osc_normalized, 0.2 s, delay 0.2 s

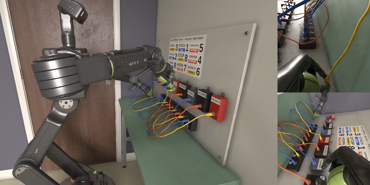R 481 -284 327, 70 -4 -72, 15 98 9, 12, tips 15 28 124, 15 65 125, 6 44 74, -10 40 66, -22 39 60. L 626 406 48, 71 6 -70, -16 98 -8, 2, tips 14 -34 124, 16 -58 126, 6 -45 65, -10 -42 58, -22 -41 53. Base. Camera 176 -890 497, 23 93 -29, 97 -24 2

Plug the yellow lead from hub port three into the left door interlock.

[-0.002, 0.002, 0.001, 0.000, 0.000, 0.000, 0.75, 0.000, 0.000, 0.000, 0.000, 0.000, 0.000, 0.000, 0.000, 0.000, 0.000, 0.000, 0.000, 0.000, 0.000, 0.000, -0.064, -0.025, 0.208, 0.024, 0.047, -0.066, 1.00, 0.000, 0.000, 0.000, 0.000, 0.000, 0.000, 0.000, -0.001, 0.006, 0.000, 0.000, 0.000, 0.000, 0.000, 0.000, 0.000, 0.000, 0.000]
